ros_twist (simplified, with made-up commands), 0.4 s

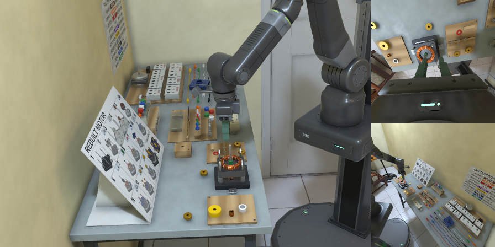R 497 -162 156, 0 0 -100, -80 -61 0, 30. Base. Camera 1355 616 826, -58 -66 -47, -71 70 -9

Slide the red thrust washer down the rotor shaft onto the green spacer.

twist: {linear: {x: -0.079, y: -0.149, z: -0.140}, angular: {x: -0.01, y: 0.00, z: -0.57}}
gripper: {position: 0.030}
cmd_vel: {linear: {x: 0.000, y: 0.000}, angular: {z: 0.000}}
